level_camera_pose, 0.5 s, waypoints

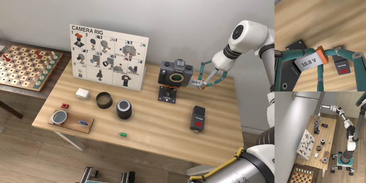R 334 614 428, -14 99 0, 35 5 -94, 30, tips 0 -23 198, 13 9 197, -21 13 198. Base. Camera 767, 2 85 53, 100 -2 0
R583654357486599500535505406030t500500500i500500500m500500500 B500500500

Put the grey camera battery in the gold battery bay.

R582653358487599499535504407029t499536486i473486488m544461470
